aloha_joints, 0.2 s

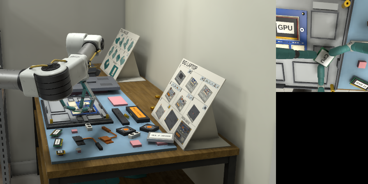R joints 108 48 -80 111 -85 100 0, 511 -147 39, 1 0 -100, -46 -89 0, 29, tips 0 -18 165, 21 10 167, -19 9 167. Torso joints 162. Base. Camera 255 -1649 553, 31 91 -27, 95 -32 1
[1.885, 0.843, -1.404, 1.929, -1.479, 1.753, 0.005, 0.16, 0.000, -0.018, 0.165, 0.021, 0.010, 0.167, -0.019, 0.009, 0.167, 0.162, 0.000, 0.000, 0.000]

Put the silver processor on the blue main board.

[1.891, 0.743, -1.415, 1.880, -1.482, 1.743, -0.338, 0.08, 0.000, -0.018, 0.165, 0.016, 0.009, 0.165, -0.014, 0.008, 0.165, 0.162, 0.000, 0.000, 0.000]
